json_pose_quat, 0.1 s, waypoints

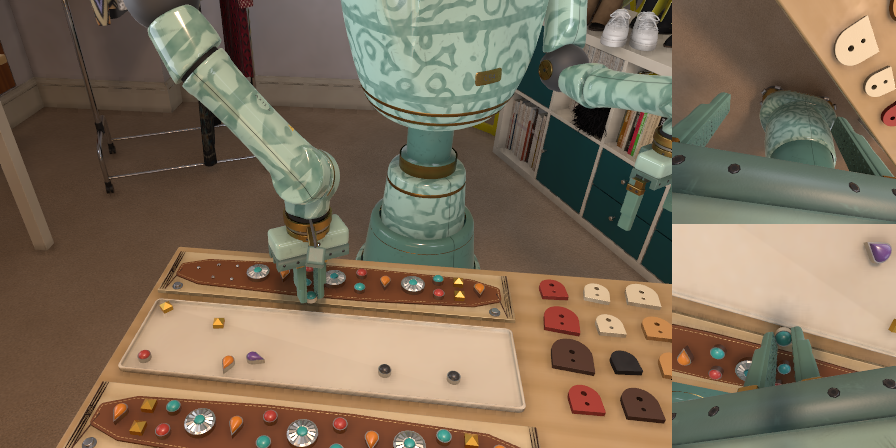R 260 -417 56, 0 -1 -100, -10 -99 1, 17. L 408 172 101, 0 0 -100, 0 -100 0, 110. Base. Camera 845 -683 628, -73 39 -57, 48 88 -1
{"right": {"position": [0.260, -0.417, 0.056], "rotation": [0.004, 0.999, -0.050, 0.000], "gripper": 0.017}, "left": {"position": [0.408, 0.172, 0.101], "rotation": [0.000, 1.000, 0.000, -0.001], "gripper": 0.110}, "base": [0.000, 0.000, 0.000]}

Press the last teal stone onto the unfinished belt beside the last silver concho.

{"right": {"position": [0.185, -0.447, 0.059], "rotation": [0.004, 0.999, -0.043, 0.002], "gripper": 0.000}, "left": {"rotation": [0.000, 1.000, 0.000, 0.000]}}
